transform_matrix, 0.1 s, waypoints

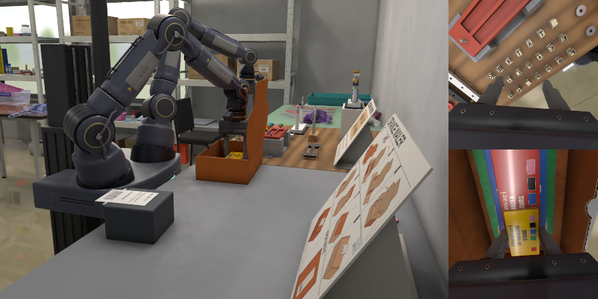R 362 177 867, 0 0 -100, -100 -5 0, 54. L 311 505 972, 0 0 -100, -71 -71 0, 70. Base. Camera 720 -1048 1195, -30 92 -24, 95 31 1
right matrix: 0.050 -0.999 0.000 0.362 -0.999 -0.050 0.001 0.177 -0.001 0.000 -1.000 0.867; gripper: 0.054
left matrix: 0.708 -0.707 0.001 0.311 -0.707 -0.708 0.003 0.505 -0.001 -0.003 -1.000 0.972; gripper: 0.070
base: 0.000 0.000 0.000

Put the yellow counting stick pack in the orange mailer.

right matrix: 0.059 -0.998 -0.003 0.361 -0.998 -0.059 -0.004 0.177 0.004 0.003 -1.000 0.867; gripper: 0.067
left matrix: 0.699 -0.715 0.006 0.311 -0.715 -0.699 0.005 0.504 0.000 -0.008 -1.000 0.972
